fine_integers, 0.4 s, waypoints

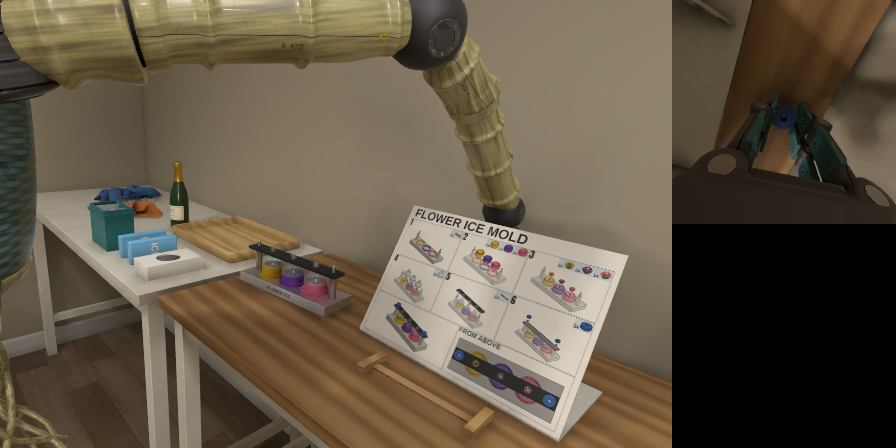R 812 -675 40, 1 -1 -100, 98 -22 1, 27. Base. Camera -172 -769 451, 86 44 -25, 47 -88 6
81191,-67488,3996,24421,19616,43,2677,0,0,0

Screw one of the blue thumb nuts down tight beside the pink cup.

81902,-61453,6828,24004,20139,46,1702,19,0,4
